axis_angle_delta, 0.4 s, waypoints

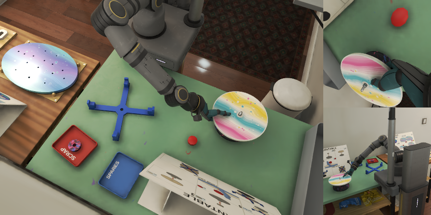R 296 436 86, -42 91 6, -1 5 -100, 2, tips 14 38 103, 18 52 105, 4 53 104. Base. Camera 759 361 851, -44 -18 -88, -42 91 3

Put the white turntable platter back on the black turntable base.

position: 0.1 0.0 0.0; gripper: 0.4; thumb: 0.0 -0.2 0.0; index: 0.0 0.2 0.0; middle: 0.0 0.2 0.0
base: 0.0 0.0 0.0
